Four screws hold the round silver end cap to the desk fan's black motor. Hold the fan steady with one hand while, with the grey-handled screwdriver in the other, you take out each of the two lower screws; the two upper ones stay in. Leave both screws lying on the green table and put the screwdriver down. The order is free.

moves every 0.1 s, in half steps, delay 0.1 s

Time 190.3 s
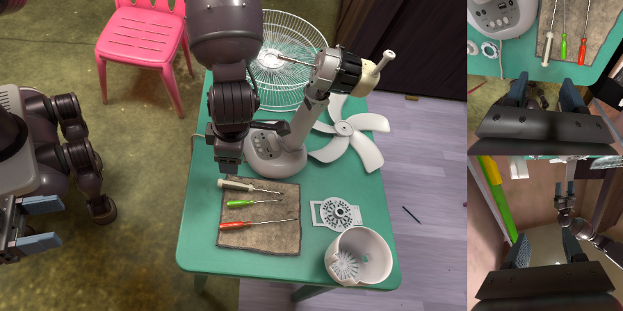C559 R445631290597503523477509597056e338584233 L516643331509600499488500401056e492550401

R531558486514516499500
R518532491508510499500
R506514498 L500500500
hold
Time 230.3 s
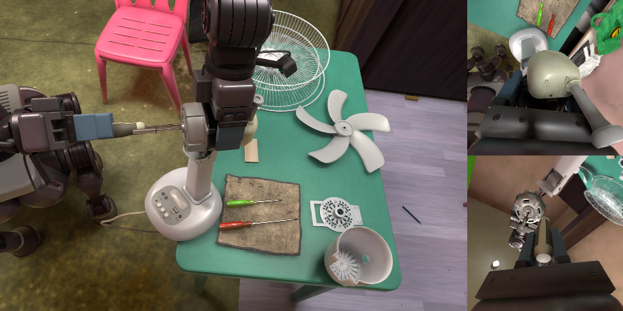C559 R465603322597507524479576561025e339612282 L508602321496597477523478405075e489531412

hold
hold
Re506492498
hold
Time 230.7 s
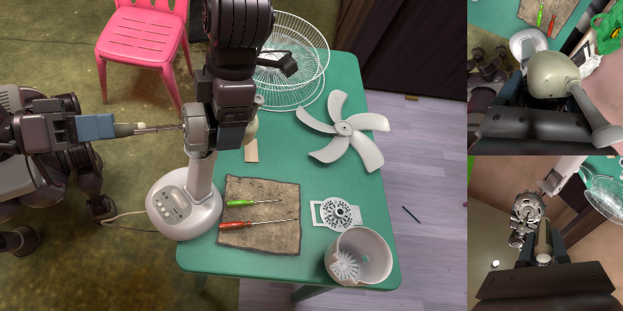C559 R465603322597507525479576561025e339612282 L508602321497597477523478405074e489531412

R504500499e507484491
R504500500e508486493 L492488501
R506498504e510490498 L487486499500496504500
R510496509e514498507 L482486498500496506500
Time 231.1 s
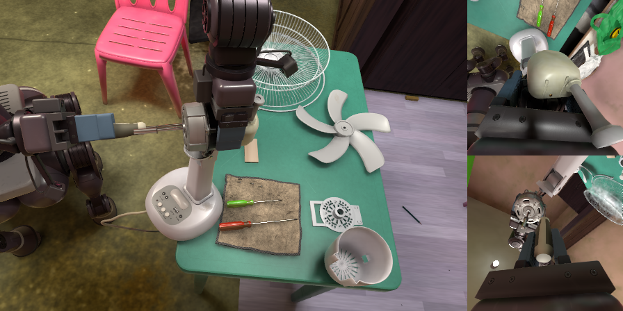C559 R465603322597508525478576561025e340609280 L508602321497597477523478405074e489531412

R515496511e518498512 L477486496499494509500
R522498511e522492513 L474486495
hold
R519500510487500494500 L474488493
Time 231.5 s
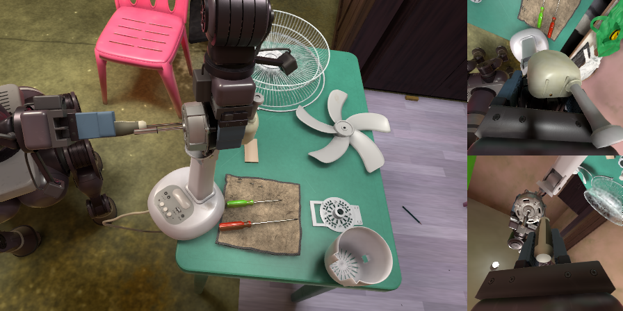C559 R465603322597508524478576561025e340608279 L508602322498597478524479405075e488531412

R517502510447496487500e520488507
R518504512410492480500e523472493
R518504512389490475500e528454483
R517506510381488472500e530446479
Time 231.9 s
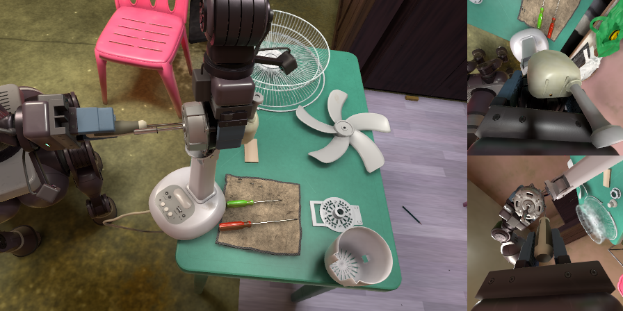C559 R465603323597509523486596523025e341606278 L508602322499598478523479405074e488531412

R517506506379486471500e532438479
R517506504377486472500e533434480
R513502501377488472500e533430480 L476490494
R510502498375488472500e530424479 L481490495498496512500
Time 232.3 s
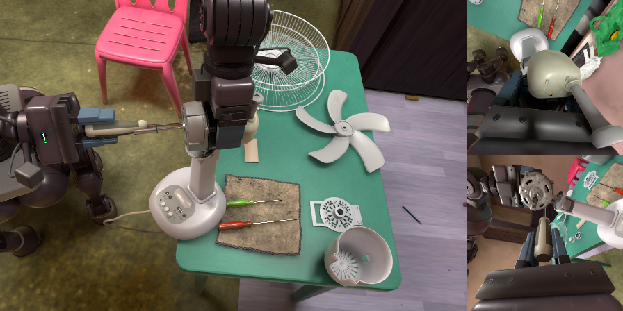C559 R465605323597509522506582443025e343596272 L508602322499598478523479405074e488531412

R506500493375488472500e531418481 L485490495
R503498492381488472500e528416484 L488490496497498510500
R502498493408490479500 L491492499
R499496496440494485500 L494492500
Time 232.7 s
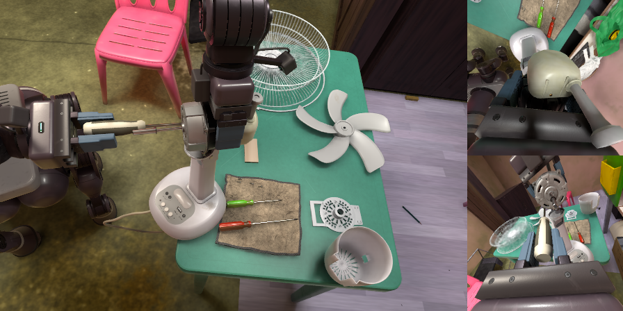C559 R465606321597509522521511403025e348580267 L508601321499597478524479405074e488531412

R494496496471496492500 L496492500498500507500
R488498496497500499500
R487498501545504510500e481530495
R490498508590508520500e474566504 L496492500500500504500
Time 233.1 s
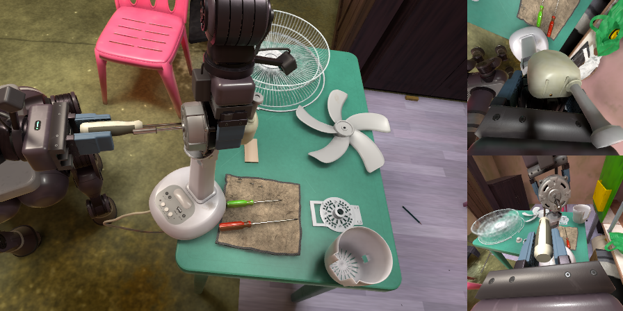C559 R464606320597509523523496403025e349574266 L508601321498597477524478405074e488531412

R495496509614510526500e470582512
R497496508618510526500e471582520
R497494508620510526500
R498492507618510526500e479568528
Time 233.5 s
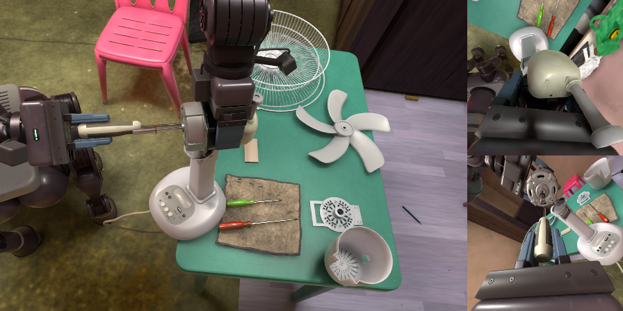C559 R463605322597509523510571430025e344589268 L508601321498597477524478405074e488531412

R499490503618510526500e483558528
R500490500615510525500e485554527
R499492498615510525500e485564538
R499492498611510525500e484576556
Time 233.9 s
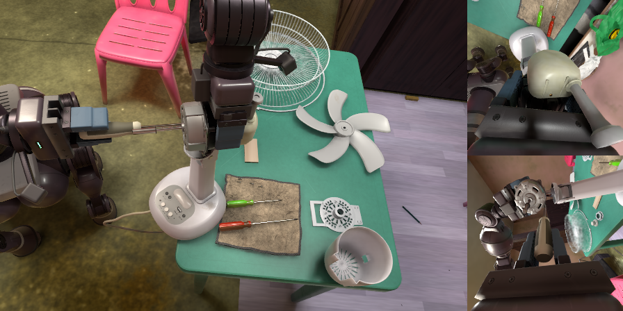C559 R463604322597509524489599508025e340602274 L508601321498597477524478405074e488531412

R500494496587508519500e486568557
R499496498556506512500
R499496498528502506500
Re502500499
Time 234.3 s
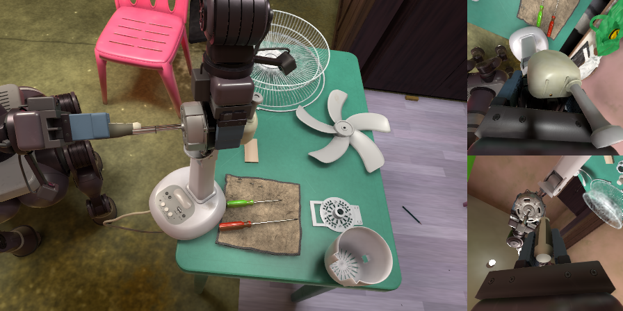C559 R463603321597508523479578560025e337614283 L508601321498597477524478405074e488531412

hold
hold
hold
Re502492493
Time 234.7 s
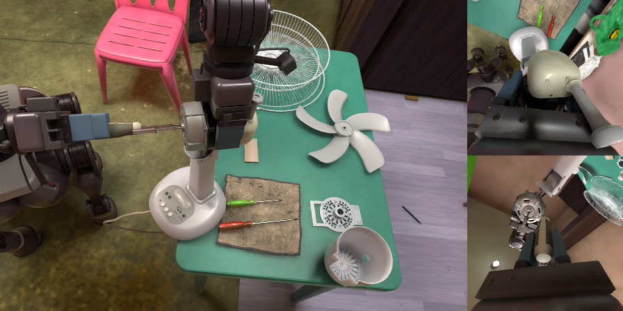C559 R463602321597508524479577561025e337614283 L508601321498597477524478405074e488531412

Re502486488
Re503482486
R501500502501502497500e503490492
R506502504500502496500e505502507
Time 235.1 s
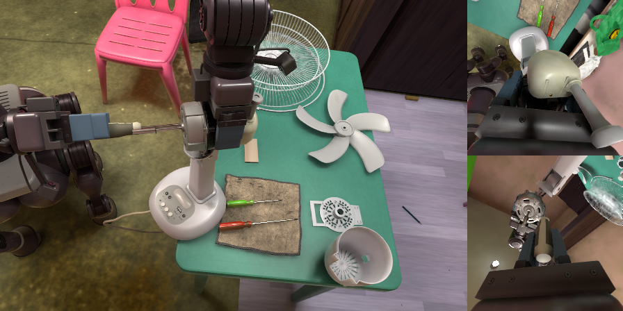C559 R463602321597508524479577561025e338612281 L508601321498597477524478405074e488531412

R509504505500500496500e506510515
R509500505e507506512 L494492500
R505498502e507502506 L494492500500500506500
R503498503e505498502 L493492498500498506500
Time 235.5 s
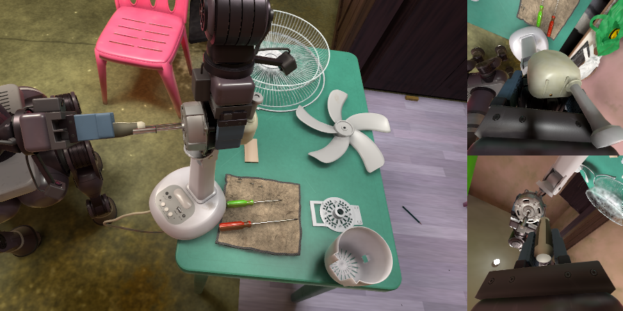C559 R465603322597506523481577561025e339613283 L508601321498597477523478405074e488531412

hold
hold
L487492499
L484492498499496509500
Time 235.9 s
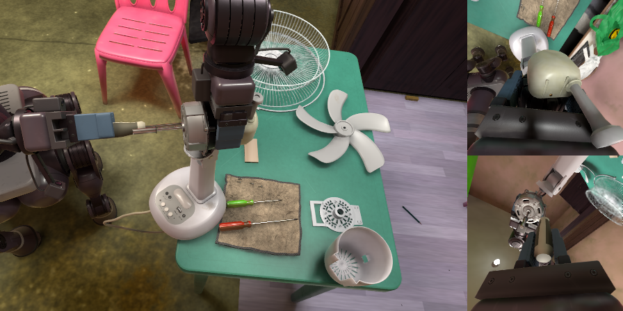C559 R465603322597506523481577561025e339613283 L508601321498597477524478405074e488531412

L484492498
hold
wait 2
L486492497
Re509490496
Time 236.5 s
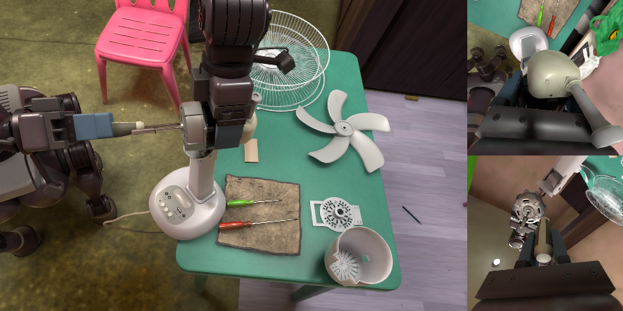C559 R464603322597506523481577561025e338613283 L507601321498597477524478406074e488531412

Re510484492
R510498503492500497500
R514500507467498492500e519476493
R522500513450498488500e526472494 L483492496
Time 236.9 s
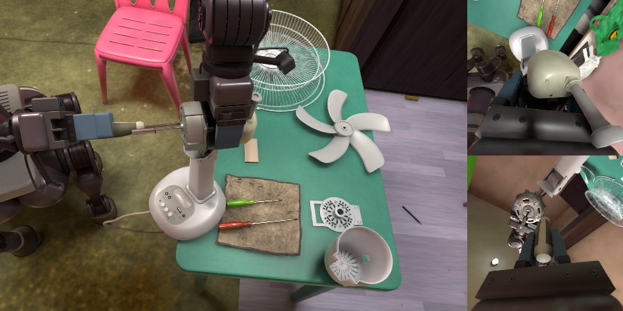C559 R465603322597506523482579558025e339611281 L507601321498597477524478406074e488531412

R527500515464498491500e530478505 L478492494501496513500
R531498513e530488516 L471490492499494513500
R529496512e526494518 L467490492
R526496511485498495500e526492516 L464490491498492516500
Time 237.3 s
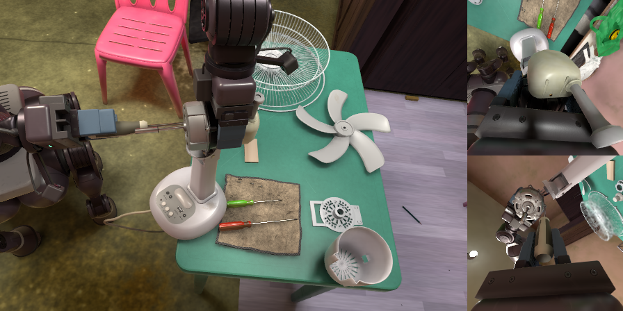C559 R466604323597506523485590540025e341607279 L508602322499597478523479405075e488531412

R527500513447496487500 L466490490
R527502513409492478500
R527504513388490473500
R528504510379490473500e539442484
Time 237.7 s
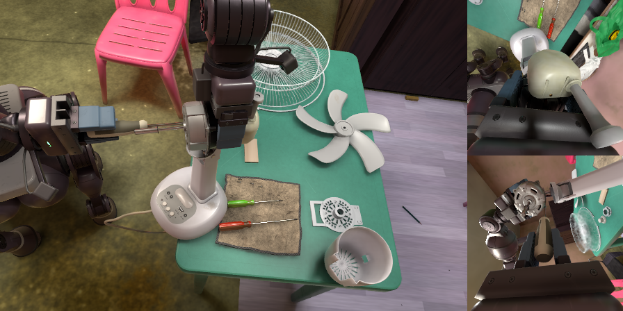C559 R465605324597506522494600499025e341605278 L508601322499597478523479405074e488531412

R527502509377490472500e542434486
R527500504375488472500e543426485
R522498500375488472500e542420486 L471490492498494516500
R516498496375490472500e540416486 L476492493497494514500
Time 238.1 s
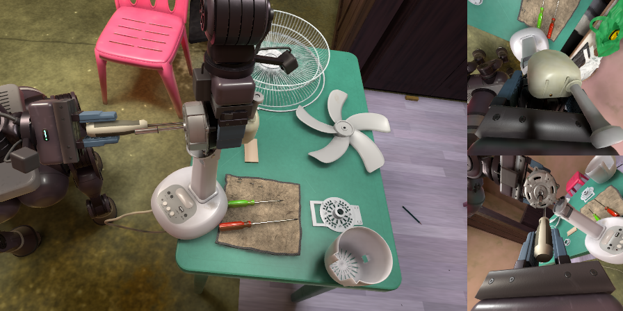C559 R465606323597506522513564424025e344594271 L508601322499597478523479405074e488531412

R512498493377490473500e541408488 L481492495499496513500
R507496491385490475500e539404491 L487492494498498512500
R503496492410492480500e531422496 L490492496
R500496494441496487500 L493494498499498509500
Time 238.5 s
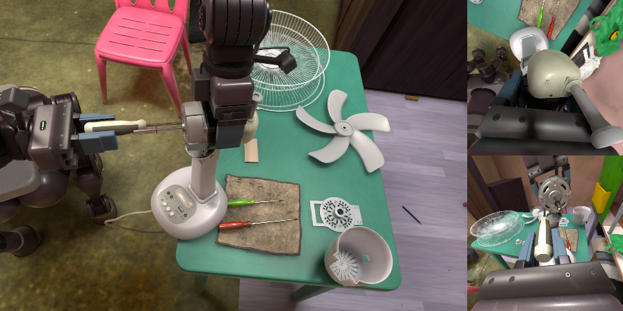C559 R465606321597506522523484404025e350576267 L508601321499597478523478405074e488531412

R494496496471498492500 L496494500498500507500
R488498496497500499500
R489500500545502510500e477536492
R491500506590506520500e467572498
